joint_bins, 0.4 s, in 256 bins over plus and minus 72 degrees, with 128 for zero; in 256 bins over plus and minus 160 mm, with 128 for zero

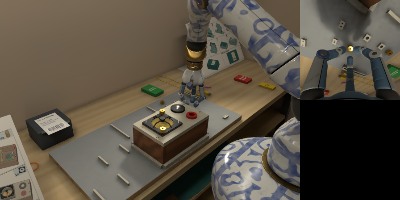R joints 0 53 -35 92 39 47 -51, 524 -206 59, -1 0 -100, 100 -1 -1, 23, tips 0 -20 146, 17 9 147, -17 10 147. Torso joints 592. Base. Camera -30 545 584, 64 -60 -49, -68 -73 0

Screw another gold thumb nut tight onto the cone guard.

128 128 128 128 128 128 128 41 128 128 128 128 128 128 128 128 128 128 128 128 128
